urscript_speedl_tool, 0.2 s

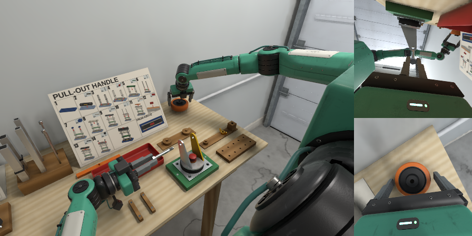R 5 555 942, -10 93 35, 96 -1 29, 110. L -92 473 436, 80 -1 61, -61 0 80, 16. Base. Camera 598, -1 58 82, 100 2 0

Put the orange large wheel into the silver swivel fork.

speedl(in_tool([-0.024, -0.003, 0.063, 0.00, 0.00, 0.00]), a=5) # right
rq_move(0) # right
speedl(in_tool([-0.002, 0.001, 0.001, 0.00, 0.00, 0.00]), a=5) # left
rq_move(255) # left
set_base([0.000, 0.000, 0.00])
